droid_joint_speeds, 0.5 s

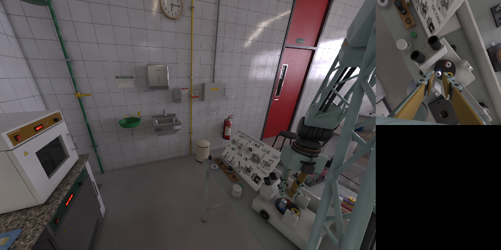R joints 54 15 131 0 34 158, 334 -419 186, 1 -1 -100, -53 -85 0, 29. Torso joints 65. Base. Camera 68 180 713, 88 -30 -37, -32 -95 0

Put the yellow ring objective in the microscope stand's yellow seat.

[-0.03, -0.17, -0.28, 0.08, 0.29, -0.66, 0.68, 0.000, 0.000, 0.000, 0.000]
